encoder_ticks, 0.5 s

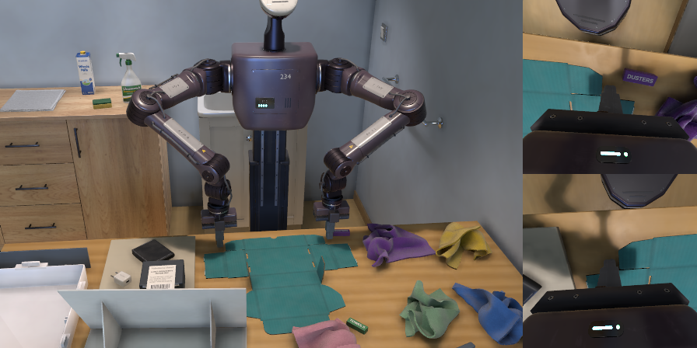R joints 88 42 -122 105 -58 -9 145, 413 -194 23, 0 0 -100, -9 100 0, 0. L joints 85 41 -119 110 -60 -14 161, 382 173 23, 0 0 -100, -9 100 0, 0. Torso joints 818. Base. Camera 1869 -144 1067, -88 5 -48, 5 100 1
3051,2526,659,3238,1391,1942,3702,0,3019,2519,688,3297,1364,1886,3876,0,818,0,0,2048

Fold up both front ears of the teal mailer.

3034,2519,657,3230,1403,1932,3699,0,3001,2511,685,3285,1377,1874,3870,0,818,0,0,2048
